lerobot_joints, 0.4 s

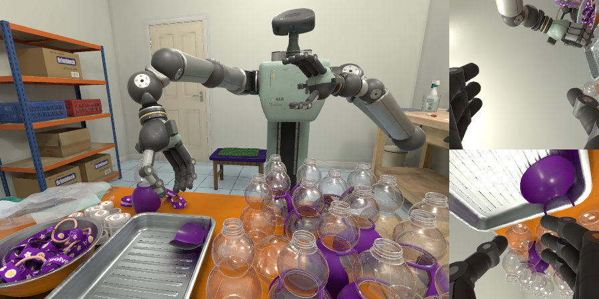R joints 98 14 -129 18 -54 54 -43, 808 -287 866, 29 34 -89, -90 40 -14, 38, tips 0 -29 145, 23 27 146, 0 27 146, -23 27 146. L joints 38 33 -31 131 -30 -31 60, 566 -26 1082, 66 -75 4, 12 6 -99, 102, tips 0 61 145, 23 -59 146, 0 -59 146, -23 -59 146. Torso joints 586. Camera 1229 -74 1061, -95 -21 -25, -21 98 -2
{"right_j1.pos": 97.6, "right_j2.pos": 14.5, "right_j3.pos": -129.3, "right_j4.pos": 17.5, "right_j5.pos": -54.1, "right_j6.pos": 54.1, "right_j7.pos": -42.9, "right_grip.pos": 30, "right_thumb_x.pos": 0.0, "right_thumb_y.pos": -28.6, "right_thumb_z.pos": 145.0, "right_index_x.pos": 23.0, "right_index_y.pos": 27.2, "right_index_z.pos": 146.5, "right_middle_x.pos": 0.0, "right_middle_y.pos": 27.2, "right_middle_z.pos": 146.5, "right_ring_x.pos": -23.0, "right_ring_y.pos": 27.2, "right_ring_z.pos": 146.5, "left_j1.pos": 37.7, "left_j2.pos": 32.8, "left_j3.pos": -31.2, "left_j4.pos": 130.7, "left_j5.pos": -29.9, "left_j6.pos": -31.1, "left_j7.pos": 59.7, "left_grip.pos": 81, "left_thumb_x.pos": 0.0, "left_thumb_y.pos": 60.7, "left_thumb_z.pos": 144.8, "left_index_x.pos": 23.0, "left_index_y.pos": -58.7, "left_index_z.pos": 146.4, "left_middle_x.pos": 0.0, "left_middle_y.pos": -58.7, "left_middle_z.pos": 146.4, "left_ring_x.pos": -23.0, "left_ring_y.pos": -58.7, "left_ring_z.pos": 146.4, "t1.pos": 586.2}

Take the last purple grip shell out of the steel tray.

{"right_j1.pos": 97.6, "right_j2.pos": 14.5, "right_j3.pos": -129.2, "right_j4.pos": 17.5, "right_j5.pos": -54.1, "right_j6.pos": 54.1, "right_j7.pos": -42.9, "right_grip.pos": 31, "right_thumb_x.pos": 0.0, "right_thumb_y.pos": -29.6, "right_thumb_z.pos": 144.9, "right_index_x.pos": 23.0, "right_index_y.pos": 27.1, "right_index_z.pos": 146.8, "right_middle_x.pos": 0.0, "right_middle_y.pos": 27.1, "right_middle_z.pos": 146.8, "right_ring_x.pos": -23.0, "right_ring_y.pos": 27.1, "right_ring_z.pos": 146.8, "left_j1.pos": 39.6, "left_j2.pos": 20.1, "left_j3.pos": -32.7, "left_j4.pos": 124.9, "left_j5.pos": -31.6, "left_j6.pos": -40.4, "left_j7.pos": 83.1, "left_grip.pos": 81, "left_thumb_x.pos": 0.0, "left_thumb_y.pos": 61.2, "left_thumb_z.pos": 144.8, "left_index_x.pos": 23.0, "left_index_y.pos": -59.5, "left_index_z.pos": 146.1, "left_middle_x.pos": 0.0, "left_middle_y.pos": -59.5, "left_middle_z.pos": 146.1, "left_ring_x.pos": -23.0, "left_ring_y.pos": -59.5, "left_ring_z.pos": 146.1, "t1.pos": 586.2}
